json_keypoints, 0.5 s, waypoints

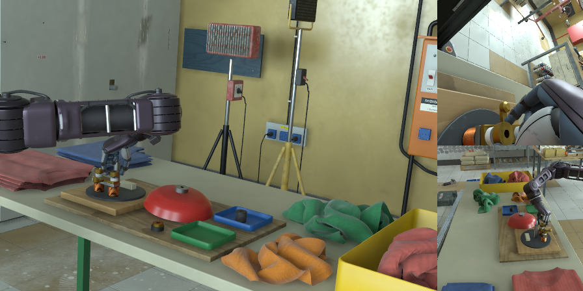R 497 -53 105, 17 19 -97, -73 69 0, 14, tips 12 20 104, 13 58 106, 5 36 62, -8 34 55, -18 33 50. Base. Camera -644 -1062 505, 84 51 -20, 53 -84 7
{"arm": {"points": [476.3, -75.9, 221.2, 509.2, -65.0, 105.1, 484.7, -41.9, 105.2], "thumb": [12.4, 20.5, 104.1], "index": [12.7, 57.6, 105.5], "middle": [5.0, 36.0, 62.0], "ring": [-8.0, 34.0, 55.1], "little": [-18.2, 32.9, 49.7]}, "base": [0.0, 0.0, 0.000]}

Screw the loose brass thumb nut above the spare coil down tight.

{"arm": {"points": [471.5, -71.0, 221.1, 502.7, -62.1, 105.1, 491.4, -45.6, 105.1], "thumb": [12.8, 28.0, 103.2], "index": [13.5, 48.2, 104.0], "middle": [4.8, 36.2, 62.0], "ring": [-8.0, 34.1, 54.4], "little": [-18.1, 32.9, 49.8]}, "base": [-0.3, 0.0, 0.000]}
